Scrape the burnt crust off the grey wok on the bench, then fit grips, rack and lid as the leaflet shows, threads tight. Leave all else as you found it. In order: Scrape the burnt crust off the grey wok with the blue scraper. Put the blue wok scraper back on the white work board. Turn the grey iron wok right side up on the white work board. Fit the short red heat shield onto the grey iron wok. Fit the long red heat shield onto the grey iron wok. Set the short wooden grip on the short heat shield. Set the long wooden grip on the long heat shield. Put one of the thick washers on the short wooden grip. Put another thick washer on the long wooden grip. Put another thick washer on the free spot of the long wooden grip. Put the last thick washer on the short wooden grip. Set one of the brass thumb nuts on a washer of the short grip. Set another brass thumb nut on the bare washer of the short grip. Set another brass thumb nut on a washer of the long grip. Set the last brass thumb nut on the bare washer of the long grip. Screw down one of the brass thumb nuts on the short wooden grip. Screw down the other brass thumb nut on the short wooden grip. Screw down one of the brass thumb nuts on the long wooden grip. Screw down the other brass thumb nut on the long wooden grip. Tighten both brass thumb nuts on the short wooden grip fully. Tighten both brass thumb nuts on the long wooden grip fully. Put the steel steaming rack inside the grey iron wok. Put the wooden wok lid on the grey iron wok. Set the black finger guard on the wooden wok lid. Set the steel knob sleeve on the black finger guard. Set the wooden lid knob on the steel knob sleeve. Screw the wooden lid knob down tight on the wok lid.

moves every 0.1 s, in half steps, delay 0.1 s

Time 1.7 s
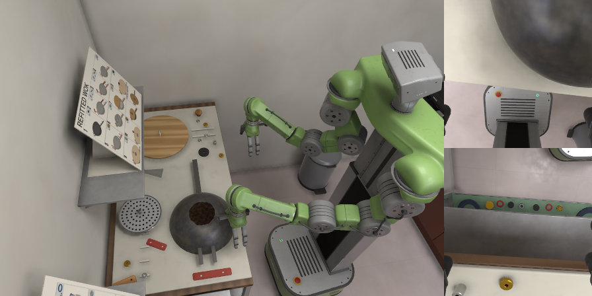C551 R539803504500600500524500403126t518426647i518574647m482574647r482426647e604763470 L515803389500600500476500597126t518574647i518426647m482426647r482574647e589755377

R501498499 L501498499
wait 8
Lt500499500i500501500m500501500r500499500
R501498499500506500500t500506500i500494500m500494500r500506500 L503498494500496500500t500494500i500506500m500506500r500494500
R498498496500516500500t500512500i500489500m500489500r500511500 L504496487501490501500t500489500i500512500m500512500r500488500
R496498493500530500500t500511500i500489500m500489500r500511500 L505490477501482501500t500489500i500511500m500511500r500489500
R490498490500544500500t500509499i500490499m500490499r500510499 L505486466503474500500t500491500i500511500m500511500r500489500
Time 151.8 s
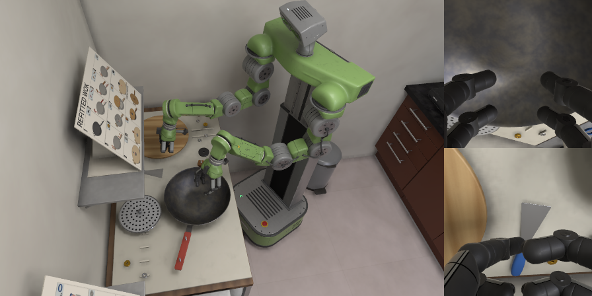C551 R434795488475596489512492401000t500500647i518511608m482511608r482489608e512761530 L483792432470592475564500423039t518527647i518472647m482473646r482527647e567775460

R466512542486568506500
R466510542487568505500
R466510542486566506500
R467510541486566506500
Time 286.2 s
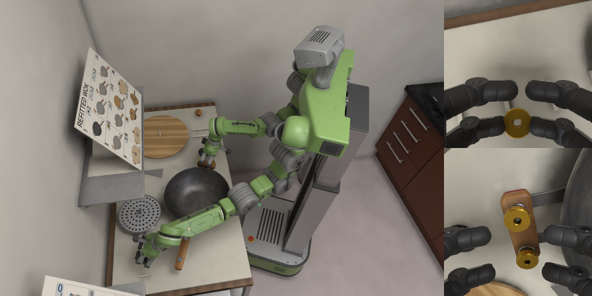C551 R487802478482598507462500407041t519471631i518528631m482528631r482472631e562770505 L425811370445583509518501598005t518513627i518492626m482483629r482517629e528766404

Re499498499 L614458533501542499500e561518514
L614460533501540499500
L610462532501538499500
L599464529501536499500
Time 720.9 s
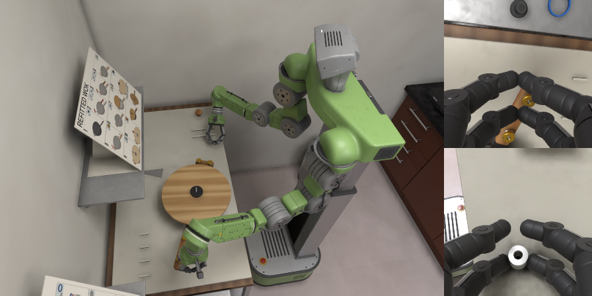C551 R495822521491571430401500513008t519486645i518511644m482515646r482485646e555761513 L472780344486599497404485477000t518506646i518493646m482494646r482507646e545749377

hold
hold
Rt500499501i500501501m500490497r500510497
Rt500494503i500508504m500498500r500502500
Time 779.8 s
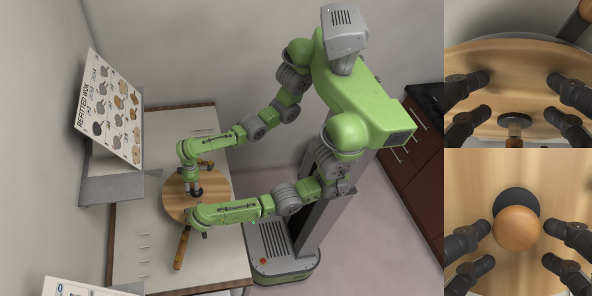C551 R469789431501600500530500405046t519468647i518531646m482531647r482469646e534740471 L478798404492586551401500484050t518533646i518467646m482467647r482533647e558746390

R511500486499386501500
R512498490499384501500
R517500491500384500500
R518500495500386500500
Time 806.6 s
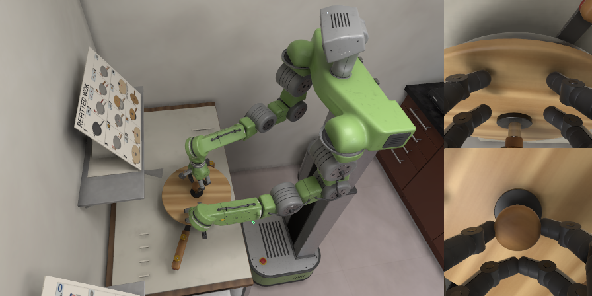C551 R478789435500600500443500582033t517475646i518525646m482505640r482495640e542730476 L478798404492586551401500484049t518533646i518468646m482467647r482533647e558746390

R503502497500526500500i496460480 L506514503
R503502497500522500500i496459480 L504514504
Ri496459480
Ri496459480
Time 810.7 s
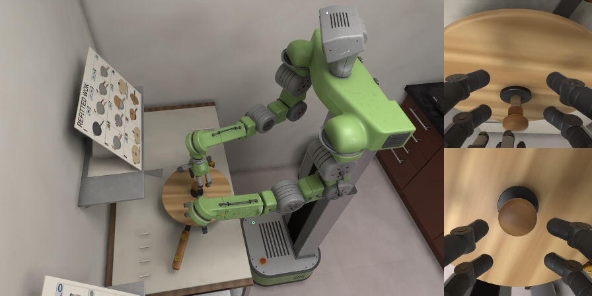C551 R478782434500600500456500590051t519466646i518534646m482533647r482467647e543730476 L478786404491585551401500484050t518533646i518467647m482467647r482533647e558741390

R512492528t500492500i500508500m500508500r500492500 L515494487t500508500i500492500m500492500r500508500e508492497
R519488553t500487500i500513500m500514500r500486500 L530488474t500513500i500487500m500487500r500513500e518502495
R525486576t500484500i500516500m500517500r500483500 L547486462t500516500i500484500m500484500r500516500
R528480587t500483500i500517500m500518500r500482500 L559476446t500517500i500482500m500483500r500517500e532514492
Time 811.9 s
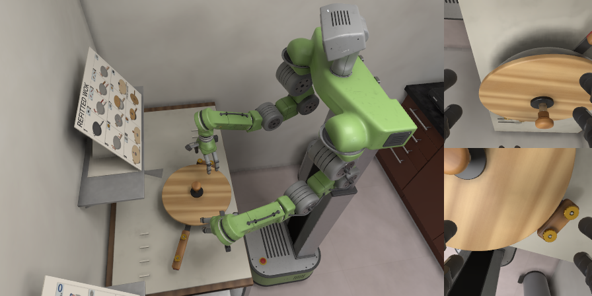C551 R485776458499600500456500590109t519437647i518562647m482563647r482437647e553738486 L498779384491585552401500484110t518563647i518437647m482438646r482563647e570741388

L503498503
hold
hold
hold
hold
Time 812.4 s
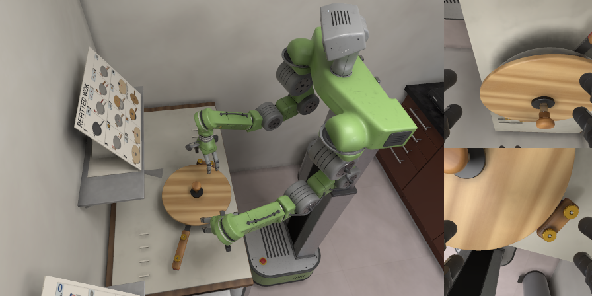C551 R485777458500600500456500590109t519437647i518562647m482563647r482437647e553738487 L498779385491585551401500484110t518563647i518437647m482438646r482563647e570741388

hold
hold
hold
hold
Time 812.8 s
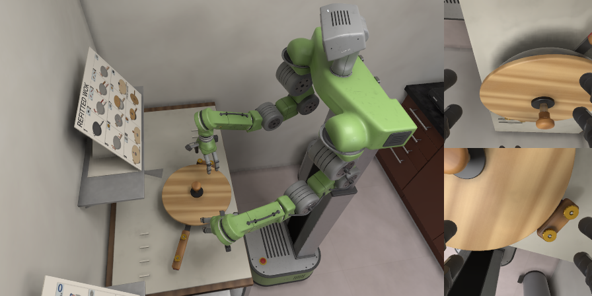C551 R485777458500600500456500590109t519437647i518562647m482563647r482437647e553738486 L498779385491585551401500484110t518563647i518437647m482438646r482563647e570741388

hold
hold
hold
hold
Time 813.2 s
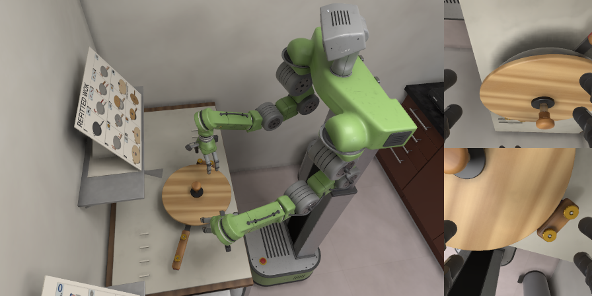C551 R485777458500600500456500590109t519437647i518562647m482563647r482437647e553738486 L498779385491585551401500484110t518563647i518437647m482438646r482563647e570741388

done
